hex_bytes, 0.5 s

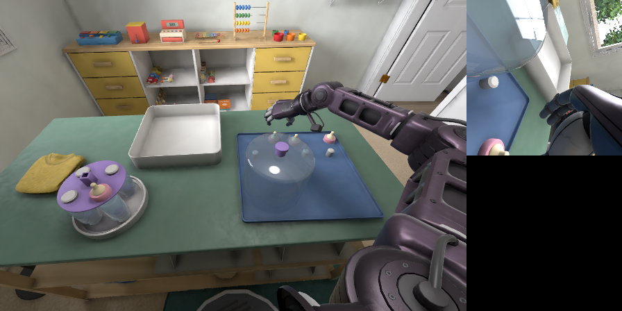R 161 405 532, 9 88 48, -98 0 18, 51, tips 13 7 104, 18 71 105, 3 71 106, -11 71 102, -23 73 92. Base. Head -24 47. Camera 545, 0 73 68, 100 0 0

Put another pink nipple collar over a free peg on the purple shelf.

76A455BA38B67DF9495D1800800800800800800800800800800800800800800800800800800800800
